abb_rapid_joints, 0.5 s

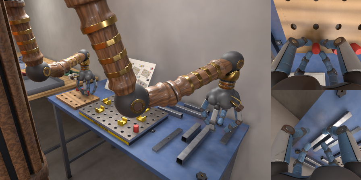R joints 36 14 -11 94 3 -108 -114, 574 -487 1005, 0 0 -100, 0 100 0, 59, tips 0 -40 179, 39 0 179, 0 40 179, -40 0 179. L joints -2 4 28 91 -2 -95 -71, 524 436 896, -1 -1 -100, -71 71 0, 42, tips 0 31 179, 31 0 179, 0 -31 179, -31 0 179. Torso joints 652. Base. Camera -163 -663 1454, 69 61 -39, 67 -74 1
T_ROB_R: MoveAbsJ [35.7,13.5,-10.9,94.4,2.7,-107.6,-114.3], vmax, fine, tool0;
T_ROB_R: g_MoveTo 59.4;
T_ROB_R: Set_thumb [0.0,-39.5,178.7];
T_ROB_R: Set_index [39.5,0.0,179.0];
T_ROB_R: Set_middle [0.1,39.5,178.9];
T_ROB_R: Set_ring [-39.5,0.0,178.9];
T_ROB_L: MoveAbsJ [-2.3,4.0,28.2,91.4,-1.7,-95.2,-70.9], vmax, fine, tool0;
T_ROB_L: g_MoveTo 42.1;
T_ROB_L: Set_thumb [0.0,30.9,179.4];
T_ROB_L: Set_index [31.0,-0.3,179.1];
T_ROB_L: Set_middle [0.3,-30.8,179.1];
T_ROB_L: Set_ring [-31.0,-0.4,179.1];
Set_torso [651.8];
Set_base [0.0,0.0,0.0];

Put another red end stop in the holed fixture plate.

T_ROB_R: g_MoveTo 59.6;
T_ROB_R: Set_thumb [0.0,-39.6,178.7];
T_ROB_R: Set_index [39.7,0.0,179.2];
T_ROB_R: Set_middle [0.1,40.0,179.2];
T_ROB_R: Set_ring [-40.0,0.0,179.2];
T_ROB_L: MoveAbsJ [-2.4,3.8,28.1,91.5,-1.6,-94.9,-70.8], vmax, fine, tool0;
T_ROB_L: g_MoveTo 30.4;
T_ROB_L: Set_thumb [0.0,24.5,179.4];
T_ROB_L: Set_index [25.0,-0.3,179.2];
T_ROB_L: Set_middle [0.3,-24.8,179.1];
T_ROB_L: Set_ring [-25.0,-0.4,179.1];
